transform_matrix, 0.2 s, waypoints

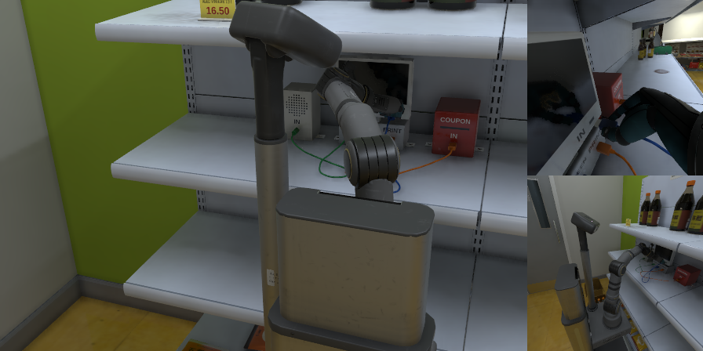R 529 85 109, 77 1 -64, 1 -100 -1, 5, tips 13 27 104, 13 51 105, 5 37 53. Base. Camera -855 -177 593, 83 37 -42, 39 -92 -4
matrix: 0.641 0.006 0.767 0.529 -0.001 -1.000 0.009 0.085 0.767 -0.007 -0.641 0.109; gripper: 0.005; thumb: 0.013 0.027 0.104; index: 0.013 0.051 0.105; middle: 0.005 0.037 0.053
base: 0.000 0.000 0.000

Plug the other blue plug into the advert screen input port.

matrix: 0.643 0.021 0.766 0.531 0.005 -1.000 0.023 0.084 0.766 -0.011 -0.643 0.109; gripper: 0.000; thumb: 0.014 0.040 0.100; index: 0.015 0.038 0.100
base: 0.001 0.000 0.000
